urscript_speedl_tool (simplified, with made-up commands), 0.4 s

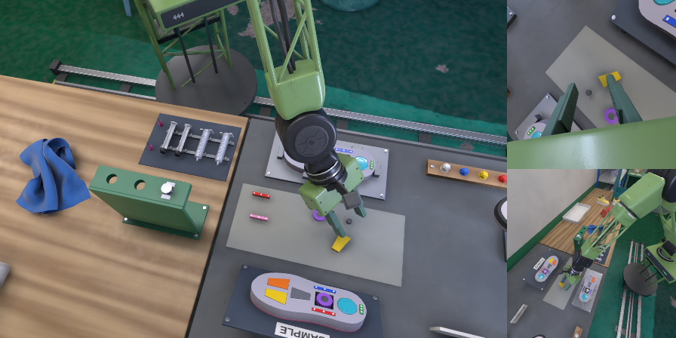R 162 674 199, 42 79 -43, -75 4 -66, 49. Base. Camera 723, -5 90 43, 100 5 0

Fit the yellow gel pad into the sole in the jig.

speedl(in_tool([0.018, 0.063, 0.022, 0.31, 0.34, -0.46]), a=5)
rq_move(135)
set_base([0.000, 0.000, 0.000])
